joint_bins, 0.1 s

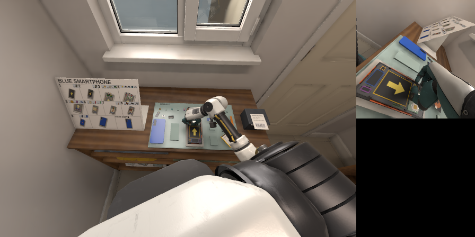R joints -3 28 109 60 -77 -52, 385 -251 37, 3 5 -100, 49 87 6, 2, tips 18 34 106, 18 60 107, 6 43 73, -9 40 65, -21 39 59. Torso joints 380. Base. Camera 64 -32 708, 49 -21 -85, -39 -92 0

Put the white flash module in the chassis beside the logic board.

131 125 126 126 126 128 6 128 128 128 128 128 128 128 128 128 128 128 128 128 128 128 128 128 128 128
